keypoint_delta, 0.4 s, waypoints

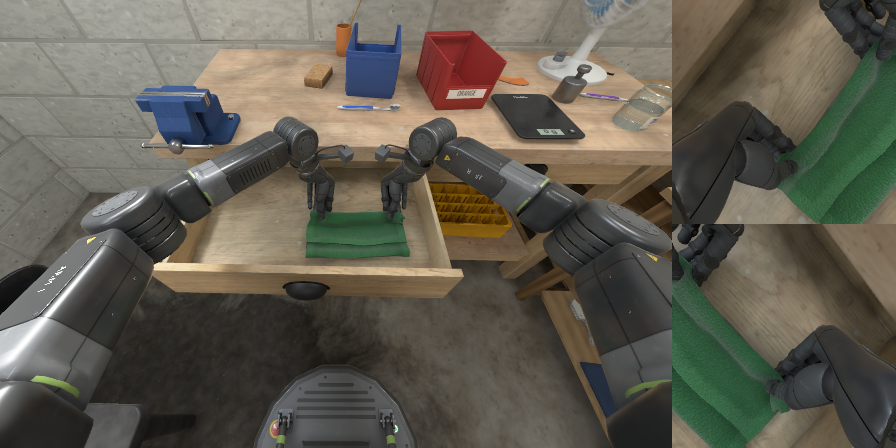R 144 517 413, 0 87 -50, -33 47 82, 1, tips 22 35 125, 21 54 127, 4 47 125, -13 47 122, -28 49 109. L -31 516 413, -1 87 -50, -35 -47 -81, 2, tips 14 -33 125, 23 -51 126, 3 -49 126, -12 -47 122, -27 -49 109. Base. Head 0 46. Camera 1272, 0 81 59, 100 0 0

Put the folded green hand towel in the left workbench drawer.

R503510502497502504499498496t497533485i498479491m501494496r500500500l500501500 L500512503502502506498498498t504469487i495519491m502511494r500499500l500500500 B500500500 E499500
